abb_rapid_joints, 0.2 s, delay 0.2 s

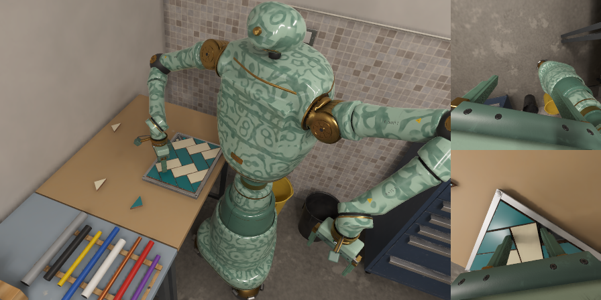R joints 22 65 -60 121 71 -79 97, 286 -286 833, 3 9 -100, -33 -94 -10, 59. L joints 1 126 -46 138 93 -37 46, 212 441 997, 0 0 -100, -1 -100 0, 110. Torso joints 407. Base. Camera 771 495 1808, -54 -48 -69, -72 69 8
T_ROB_R: MoveAbsJ [22.5,65.1,-60.4,121.2,71.4,-79.3,96.6], vmax, fine, tool0;
T_ROB_R: g_MoveTo 59.2;
T_ROB_L: MoveAbsJ [1.4,125.6,-46.2,137.6,92.6,-37.1,45.8], vmax, fine, tool0;
T_ROB_L: g_MoveTo 110.0;
Set_torso [407.2];
Set_base [0.0,0.0,0.0];

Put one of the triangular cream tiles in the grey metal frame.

T_ROB_R: MoveAbsJ [23.0,65.8,-60.1,122.3,72.5,-80.2,97.2], vmax, fine, tool0;
T_ROB_R: g_MoveTo 64.4;
